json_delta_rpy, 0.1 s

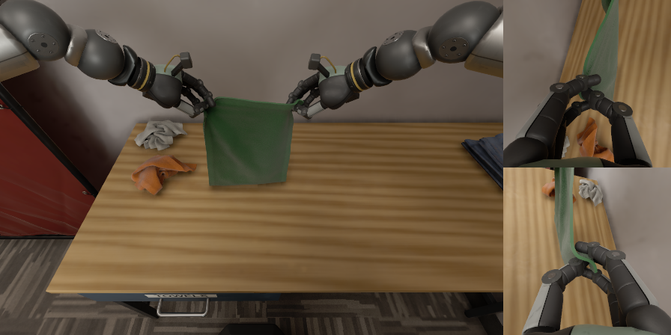R 622 -112 1122, 40 61 -68, 90 -14 40, 0, tips 0 -4 144, 23 -8 143, 0 14 148, -23 -6 142. L 623 118 1125, 41 -61 -68, -90 -15 -41, 0, tips 0 0 141, 23 10 142, 0 -17 149, -23 4 142. Base. Head 0 49. Camera 133 0 1444, 66 0 -75, 0 -100 0

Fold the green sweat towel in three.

{"right": {"position": {"x": -8.5, "y": 0.1, "z": -6.9}, "rotation": {"roll": -0.3, "pitch": 0.4, "yaw": 0.1}}, "left": {"position": {"x": -8.4, "y": 0.0, "z": -6.7}, "rotation": {"roll": 0.2, "pitch": 0.5, "yaw": -0.2}}}
